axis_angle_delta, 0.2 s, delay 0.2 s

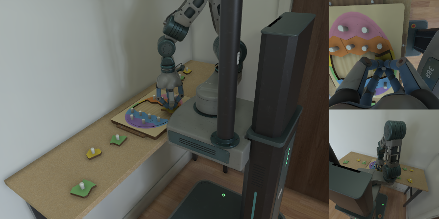R 275 -15 853, 0 0 -100, -68 74 0, 8, tips 0 -14 157, 13 0 157, 0 14 157, -14 0 157. Base. Camera -339 800 1454, 53 -67 -52, -81 -58 -8

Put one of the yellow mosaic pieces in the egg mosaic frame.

position: 0.0 0.0 -0.2; rotation: -0.01 -0.02 1.00 0.7; gripper: 0.0; thumb: 0.0 0.8 -0.4; index: -1.2 0.0 -0.7; middle: 0.0 -1.2 -0.7; ring: 1.1 0.0 -0.6
base: 0.0 0.0 0.0
